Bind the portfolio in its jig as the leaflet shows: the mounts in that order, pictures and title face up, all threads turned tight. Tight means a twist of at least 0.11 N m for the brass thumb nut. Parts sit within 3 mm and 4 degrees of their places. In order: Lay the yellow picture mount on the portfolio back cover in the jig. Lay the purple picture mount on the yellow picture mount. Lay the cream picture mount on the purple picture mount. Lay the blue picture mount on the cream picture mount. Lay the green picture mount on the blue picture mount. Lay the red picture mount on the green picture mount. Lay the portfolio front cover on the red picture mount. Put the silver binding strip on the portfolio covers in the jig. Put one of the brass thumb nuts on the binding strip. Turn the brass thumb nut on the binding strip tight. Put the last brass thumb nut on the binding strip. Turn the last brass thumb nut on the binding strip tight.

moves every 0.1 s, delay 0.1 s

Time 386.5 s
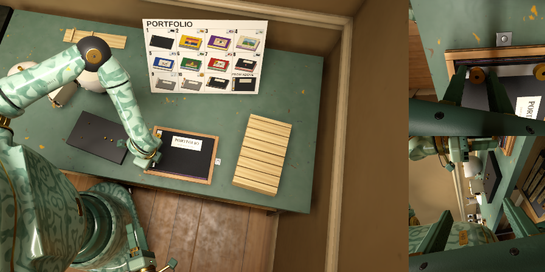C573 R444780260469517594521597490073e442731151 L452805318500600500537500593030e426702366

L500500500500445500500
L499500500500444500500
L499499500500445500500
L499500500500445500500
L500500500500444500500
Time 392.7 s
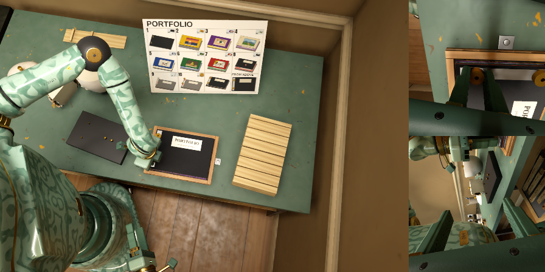C573 R444780260469517594521597490073e442731150 L452805318500600499546501589022e425703367

L500499500500512500500
hold
L500500500500496500500
L500500500500477500500
L500500500500457500500
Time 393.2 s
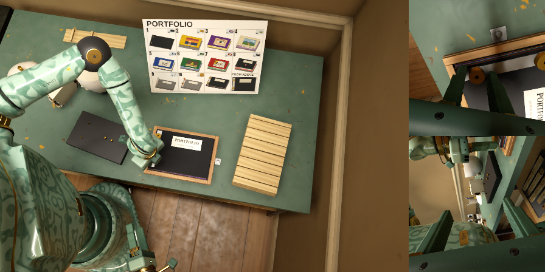C573 R444780260469517594521597490073e442731150 L452805318500600499558501581030e426701366

L499500500500447500500
L499500500500444500500
L499500500500443500500
L500499500500444500500
L500499500500444500500
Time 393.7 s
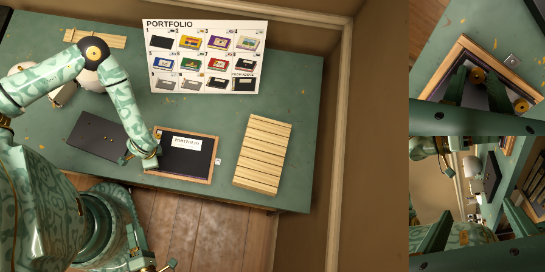C573 R444780260469517594521597490073e442731150 L452805318500600499466501594030e424707369

L500500500500445500500
L499500500500444500500e492517507
L499500500500444500500
L500500500500445499500
L500500500501444499500
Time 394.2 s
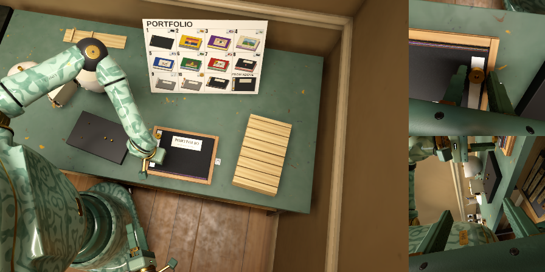C573 R444780260469517594521597490073e442731150 L452805318500600500402500521030e420714373

L500500500500444500500
L499500500500444500500
L499500500500445500500
L499500500500445500500
L500500500500444500500
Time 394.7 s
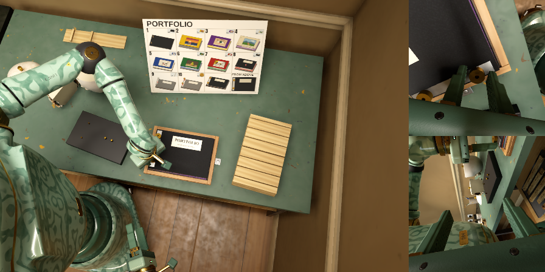C573 R444780260469517594521597490073e442731150 L452805318500600500431500428030e416722375

L500500500501444500500
L500500500501444499500
L500500500500445499500
L499499500500445500500
L499499500500444500500
